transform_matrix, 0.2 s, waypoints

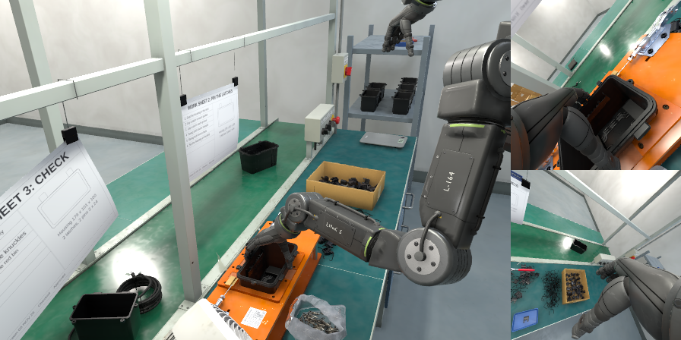R 474 57 1345, 0 0 -100, 100 0 0, 81, tips 13 -10 103, 18 89 104, 3 90 105, -11 90 102, -24 88 86. L 349 481 881, -6 4 -100, -79 -62 3, 81, tips 13 13 101, 17 -99 98, 4 -94 103, -11 -94 100, -23 -90 84. Camera -404 786 1502, 86 -31 -41, -35 -93 -3
right matrix: -0.001 1.000 -0.002 0.474 1.000 0.001 -0.002 0.057 -0.002 -0.002 -1.000 1.345; gripper: 0.081; thumb: 0.013 -0.010 0.103; index: 0.018 0.089 0.104; middle: 0.003 0.090 0.105; ring: -0.011 0.090 0.102; little: -0.024 0.088 0.086
left matrix: 0.614 -0.787 -0.063 0.349 -0.787 -0.616 0.036 0.481 -0.067 0.027 -0.997 0.881; gripper: 0.081; thumb: 0.013 0.013 0.101; index: 0.017 -0.099 0.098; middle: 0.004 -0.094 0.103; ring: -0.011 -0.094 0.100; little: -0.023 -0.090 0.084

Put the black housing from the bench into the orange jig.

right matrix: 0.000 1.000 -0.002 0.474 1.000 0.000 -0.001 0.057 -0.001 -0.002 -1.000 1.345
left matrix: 0.614 -0.786 -0.062 0.348 -0.786 -0.617 0.039 0.481 -0.069 0.025 -0.997 0.871; thumb: 0.011 0.002 0.104; index: 0.018 -0.095 0.100; middle: 0.004 -0.090 0.104; ring: -0.010 -0.086 0.103; little: -0.023 -0.089 0.085
